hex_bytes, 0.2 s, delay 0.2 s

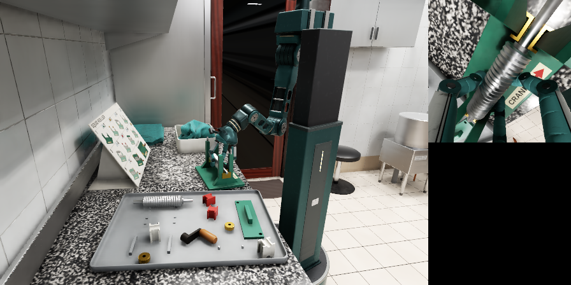R 30 453 1017, -23 96 -16, 91 27 31, 39, tips 0 -33 157, 21 12 152, -22 13 152. Base. Camera 1358, 0 33 94, 100 -1 0

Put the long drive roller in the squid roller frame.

8008008008008008008708007E27DE8408237F57C28227F4800800800
